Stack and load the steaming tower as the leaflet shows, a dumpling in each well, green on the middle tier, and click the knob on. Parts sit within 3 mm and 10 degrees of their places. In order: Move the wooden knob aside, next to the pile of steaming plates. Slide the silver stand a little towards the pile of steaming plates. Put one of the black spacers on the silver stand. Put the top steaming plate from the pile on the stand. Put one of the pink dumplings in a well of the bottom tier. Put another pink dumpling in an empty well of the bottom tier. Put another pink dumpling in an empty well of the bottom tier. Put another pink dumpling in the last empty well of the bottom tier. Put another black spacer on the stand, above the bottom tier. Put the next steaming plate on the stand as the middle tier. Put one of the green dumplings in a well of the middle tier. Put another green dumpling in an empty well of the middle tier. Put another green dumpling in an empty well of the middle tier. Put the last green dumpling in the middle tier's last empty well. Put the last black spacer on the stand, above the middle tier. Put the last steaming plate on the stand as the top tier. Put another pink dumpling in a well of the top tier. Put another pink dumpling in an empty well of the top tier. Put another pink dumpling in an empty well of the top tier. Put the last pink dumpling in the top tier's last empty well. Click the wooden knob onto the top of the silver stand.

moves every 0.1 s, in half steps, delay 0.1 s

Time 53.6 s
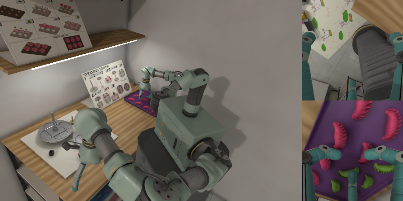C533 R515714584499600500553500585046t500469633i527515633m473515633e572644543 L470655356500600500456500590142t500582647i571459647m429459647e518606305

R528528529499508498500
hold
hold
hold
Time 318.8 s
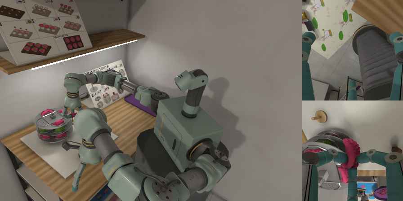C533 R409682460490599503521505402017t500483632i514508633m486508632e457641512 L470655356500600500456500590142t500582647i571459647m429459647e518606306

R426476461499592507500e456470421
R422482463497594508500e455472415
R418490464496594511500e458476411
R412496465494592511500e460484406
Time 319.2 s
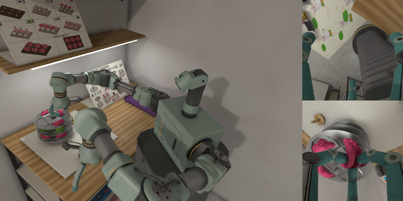C533 R397679455489599507475504403017t500483632i514508633m486508632e451637503 L470655356500600500456500590142t500582647i571459647m429459647e518606306

R405504468494590511500e467488401
R401508470491586510500e465496388
R403518473491576510500e469502382
R414528479493562508500e476508382
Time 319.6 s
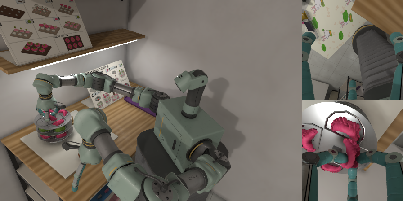C533 R381680450489599509431499428017t500483632i514508633m486508632e445634488 L470655356500600500456500590142t500582647i571459647m429459647e518607306

R440536488496542506500e485510408
R466536493498524505500
R488526499
hold
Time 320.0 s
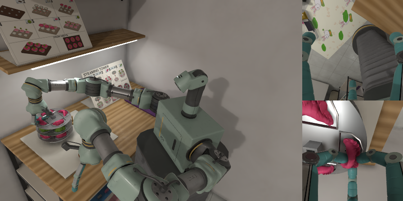C533 R370686448488599510416495447017t500483632i514508633m486508632e442636473 L470655356500600500456500590142t500582647i571459647m429459647e518606306

hold
hold
R504496498
hold
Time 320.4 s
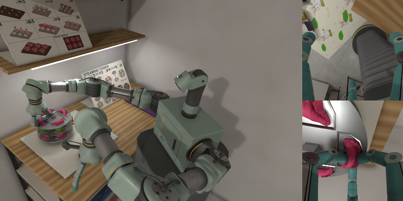C533 R370687448487599510415494447017t500483632i514508632m486508632e442637473 L470655356500600500456500590142t500582647i571459647m429459647e518606306

hold
hold
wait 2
R506494499
hold
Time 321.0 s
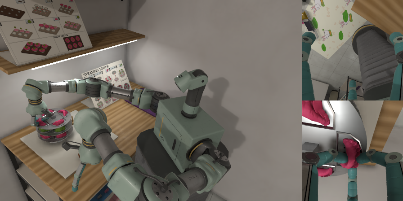C533 R370687448487599510416494447017t500483632i514508632m486508632e442637473 L470655356500600500456500590142t500582647i571459647m429459647e518606306

hold
R506496499
hold
hold
hold
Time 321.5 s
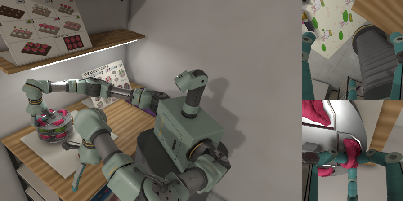C533 R371687448487599510416494447017t500483632i514508632m486508632e442636473 L470655356500600500456500590142t500582647i571459647m429459647e518606306

R508496503
R511496504
hold
hold
hold
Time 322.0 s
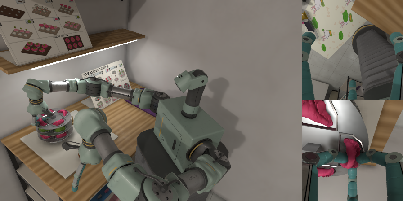C533 R371687449487599510416494447017t500483632i513508632m486508632e442637475 L470655356500600500456500590142t500582647i571459647m429459647e518606306

hold
Rt500499500i501500500m499501500
Rt500494500i506503500m494504500
Rt500489500i511506500m489506500
Rt500488501i512507500m489507500
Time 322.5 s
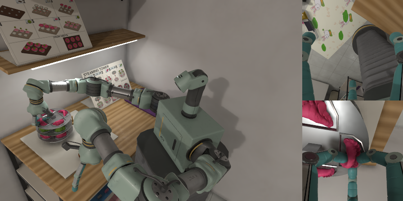C533 R371687449487599510416494447020t500481632i515509632m485509632e442637475 L470655356500600500456500590142t500582647i571459647m429459647e518606306

Rt500493500i508505500
Rt500497500
R505490498500498500500
R511474495500496500500m499500500
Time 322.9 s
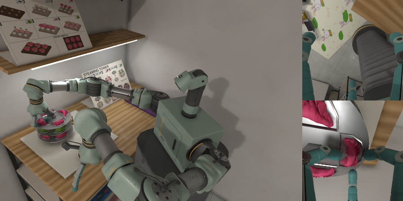C533 R371687449487599510416494447045t500470633i526515632m474515632e442636475 L470655356500600500456500590142t500582647i571459647m429459647e518606306

R528464485504484498500
R558462472510466498500
R586470457516446497500
R608480447521428497500
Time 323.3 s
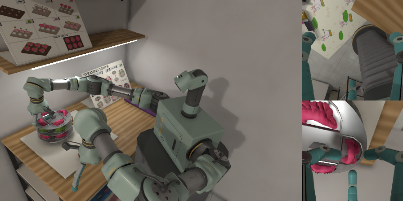C533 R374683447487599510420496440046t500469633i526515632m473515633e443634477 L470655356500600500456500590142t500582647i571459647m429459647e518606306

R622496444523416498500
R625512446525410498500
R627530450525408498500
R625544455523408498500
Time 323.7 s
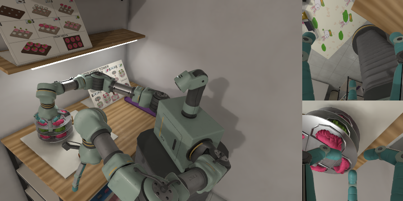C533 R392681438481597516453506412046t500469633i526515632m473515633e445632485 L470655356500600500456500590142t500582647i571459647m429459647e518606306

R622556459523408498500
R620564460525408498500
R620570460529410496500
R620574460531412495500
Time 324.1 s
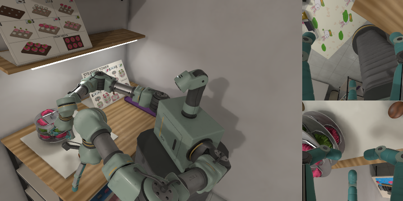C533 R411690431473595518503519402046t500469633i526515632m473515633e445634488 L470655356500600500456500590142t500582647i571459647m429459647e518606306

R614574462529420496500
R604574469526430495500
R582568479520446495500
R552560488514464498500
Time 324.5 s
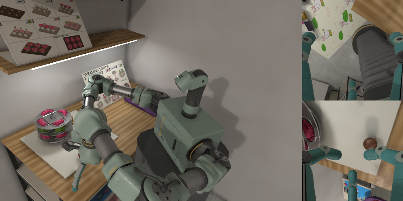C533 R429702424466592519547534418046t500469633i526515632m473515633e443637482 L470655356500600500456500590142t500582647i571459647m429459647e518606306

R526544495
R511526500
hold
hold
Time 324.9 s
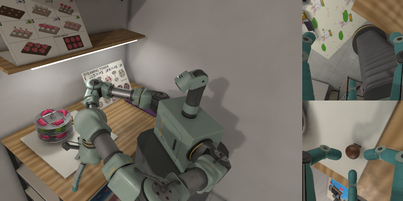C533 R435711423464591519559538429046t500469633i526515632m473515633e442641478 L470655356500600500456500590142t500582647i571459647m429459647e518606306

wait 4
R500498500
hold
hold
hold
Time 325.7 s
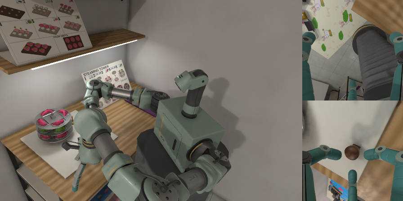C533 R435711423464591519559538429046t500469633i527515632m473515633e442641478 L470655356500600500456500590142t500582647i571459647m429459647e518606306

R495514504
R488530508
R484542509
R484540509500498500500
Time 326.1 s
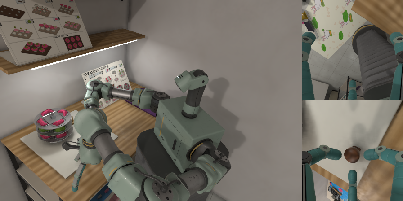C533 R434716424464591520559538429046t500469633i526515632m473515633e443644479 L470655356500600500456500590142t500582647i571459647m429459647e518606306

R490528507
hold
hold
hold
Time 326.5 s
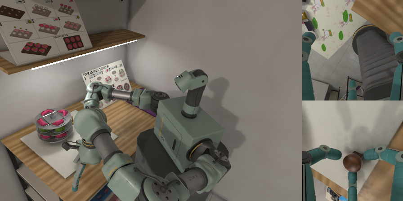C533 R432719424464591519560538430046t500469633i526515632m473515633e443646480 L470655356500600500456500590142t500582647i571459647m429459647e518606306

hold
Rt500507500i493496500m507496500
Rt500510500i490494500m510494500
Ri493496500m508496500
Rt500504498i495497497m505497497
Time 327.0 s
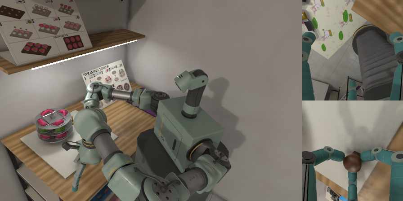C533 R432719424464591519560538430031t500477633i520512633m479512633e443647480 L470655356500600500456500590142t500582647i571459647m429459647e518606306

Rt500509494i488493491m512493491
Rt500514490i481489484m519489484
R503486501t500514491
R501464502t500512493i481489485m518490487
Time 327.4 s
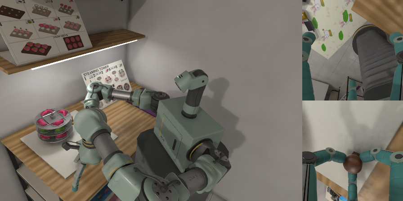C533 R432719424464591519560538430028t500479630i520512632m481511630e443646480 L470655356500600500456500590142t500582647i571459647m429459647e518606306

R489434509
R469408523
R445388540500502500500
R426380555
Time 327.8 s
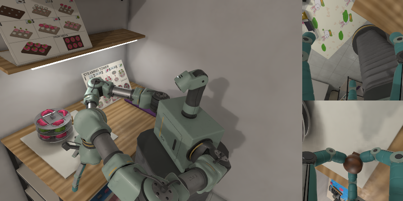C533 R429709427464591519560538430028t500479630i520512632m481511630e443641482 L470655356500600500456500590142t500582647i571459647m429459647e518606306

R413378565
R406382573
R398386576
R394392580501502502500
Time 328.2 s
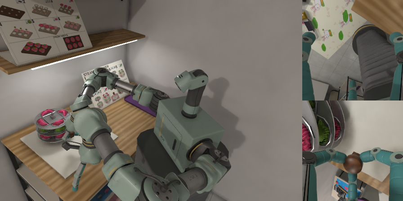C533 R412688439465592519560538429028t500479630i520512632m481511630e449628496 L470655356500600500456500590142t500582647i571459647m429459647e518606306

R392402581i480488484m518491489
R390412582
R394430580
R402452575
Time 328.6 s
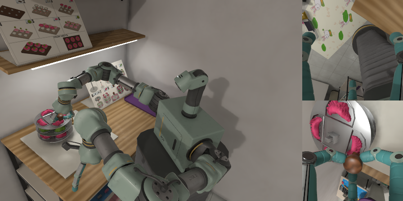C533 R396675451465592519559538429028t500480630i520512632m481511630e452624501 L470655356500600500456500590142t500582647i571459647m429459647e518606306

R421480559501502502500
R446506542
R470518522
hold
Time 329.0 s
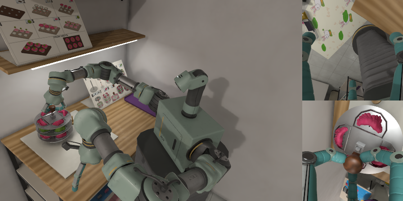C533 R384672461465592520558538428028t500480630i520512632m481511630e452623501 L470655356500600500456500590142t500582647i571459647m429459647e518606306

R499504503
hold
hold
Rt500511495i480489483
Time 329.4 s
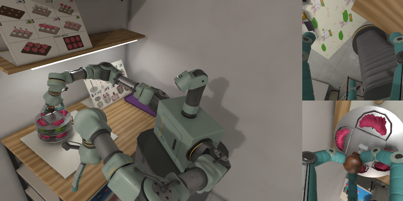C533 R383673462464591520558538428028t500480630i520512632m481511630e452624501 L470655356500600500456500590142t500582647i571459647m429459647e518606306

hold
hold
hold
R504498498501500497500
R504500498502504495500
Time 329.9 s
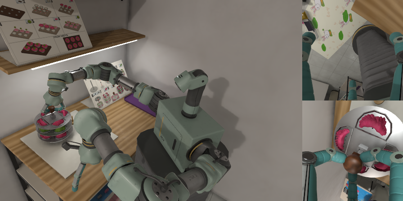C533 R383674462464591520558538428028t500479630i520512632m481511630e452624501 L470655356500600500456500590142t500582647i571459647m429459647e518606306

R501502497503506492500
R499504498504508489500
R499506498503506492500
R500508500502504495500i479488482m518492489
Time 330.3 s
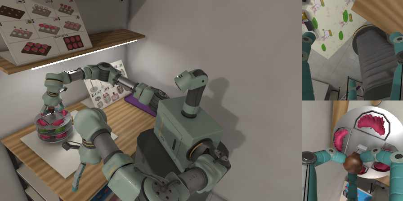C533 R382675462470593522558537427028t500479630i520512632m481511630e451624499 L470655356500600500456500590142t500582647i571459647m429459647e518606306

R503510501
R504510500
R504510500
R504510498
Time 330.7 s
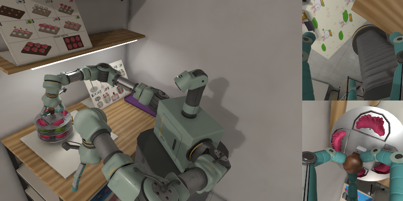C533 R382677462471593523557536426028t500479630i520512632m481511630e450624497 L470655356500600500456500590142t500582647i571459647m429459647e518606306

R502512499
R502512499
R502510499
R502512499
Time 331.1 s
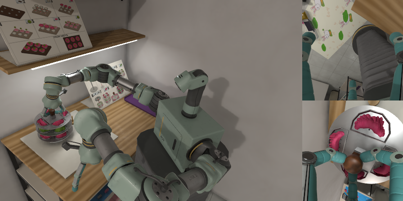C533 R382679462471593523557536426028t500479630i520512632m481511630e450626498 L470655356500600500456500590142t500582647i571459647m429459647e518606306

R502512499e497502493
R502514499
R502518499
R500522500i479490482m517493491
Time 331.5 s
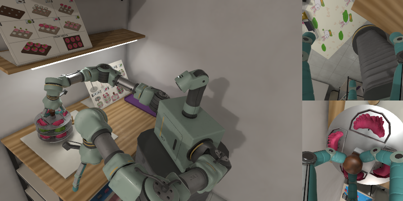C533 R382680462471593523557536426027t500479631i520511631m481511629e450626498 L470654356500600500456500590142t500582647i571459647m429459647e518607306

R500524500
R500526500
R500498500500500500500t500513492i481490488m517491490
hold
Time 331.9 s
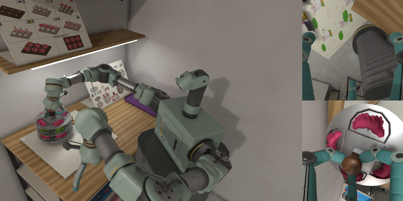C533 R383681462471593523557536426027t500478631i520510629m482509628e450626498 L470654356500600500456500590142t500582647i571459647m429459647e518607306

hold
hold
hold
hold
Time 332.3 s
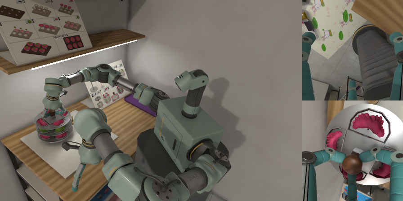C533 R383681462471593522558535426027t500478631i521510630m482509628e450626498 L470655356500600500456500590142t500582647i571459647m429459647e518607306

R500496500502502499500
R500492500
hold
R500492500501500502500
hold
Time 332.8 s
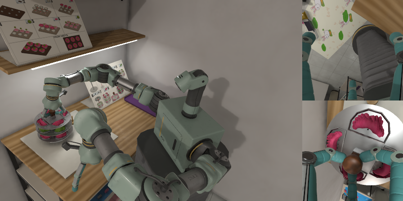C533 R382681462473593523557535426027t500479631i521510630m482510628e450625497 L470655356500600500456500590142t500582647i571459647m429459647e518607306

hold
R503490501i480489486
R504488500
hold
hold
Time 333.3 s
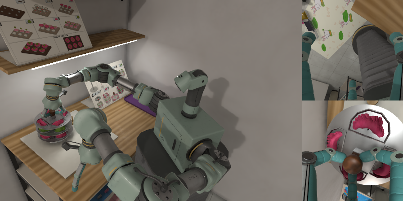C533 R383680462472593523557535426027t500479631i520511631m482510629e450625497 L470655356500600500456500590142t500582647i571459647m429459647e518607306

hold
R504494500t500510494i484491489m513493493
R504498498t500503498i494497497m505497498
Rt500499500i501500500m500499500
R506496499t500498499i502501500m499501500
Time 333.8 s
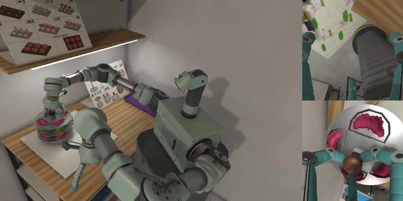C533 R383680462472593523557536426028t500478632i520511631m481510629e450625498 L470655356500600500456500590142t500582647i571459647m429459647e518606306

R515480495t500497499i503502500m498502500
R533460490t500497499i503502500m497502500
R569446487t500493501i504503501m494504501
R606444488t500494500m495503502
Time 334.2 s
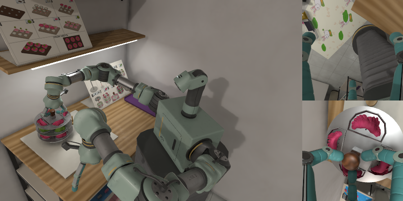C533 R385677461472593523557536426036t500473632i524513631m478512630e451624498 L470655356500600500456500590142t500582647i571459647m429459647e518606306

R635458492t500497500i502502501
R645472496m499501502
R635484499m499501501
R618490500
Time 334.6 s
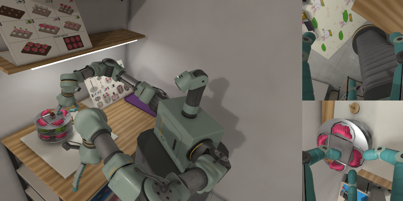C533 R405671459471593523557536426045t500469632i526515632m474515632e456620506 L470654356500600500456500590142t500582647i571459647m429459647e518607306

R590494499
R565496499
R539498500
hold
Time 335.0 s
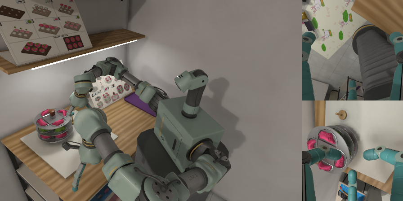C533 R419670459471593523557536426045t500469632i526515632m473515632e460620511 L470655356500600500456500590142t500582647i571459647m429459647e518607306

hold
hold
hold
hold
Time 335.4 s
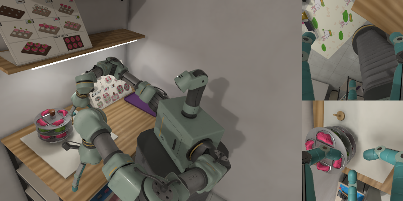C533 R421670459472593523557536426045t500469632i526515632m473515632e460620512 L470655356500600500456500590142t500582647i571459647m429459647e518607306

hold
hold
hold
hold
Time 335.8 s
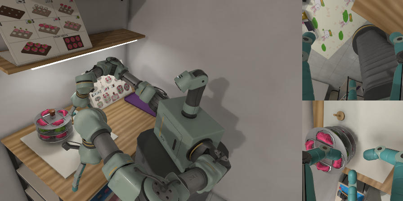C533 R421670459472593523557536426045t500469632i526515632m473515632e460620512 L470655356500600500456500590142t500582647i571459647m429459647e518607306

done
